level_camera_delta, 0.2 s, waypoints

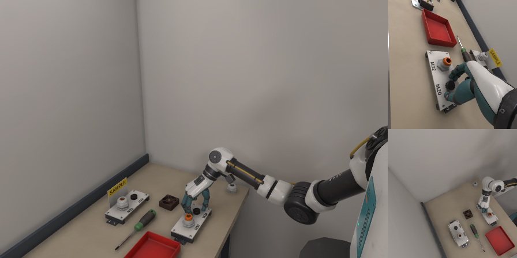R 16 654 827, 0 100 1, -93 0 -37, 39, tips 15 20 125, 23 74 126, 6 74 125, -10 40 66, -21 39 59. Base. Camera 693, 0 37 93, 100 -1 0

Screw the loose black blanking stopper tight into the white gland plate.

R499500500499450499499t500500500i500500500m500501500r500500499l500500500 B500500500
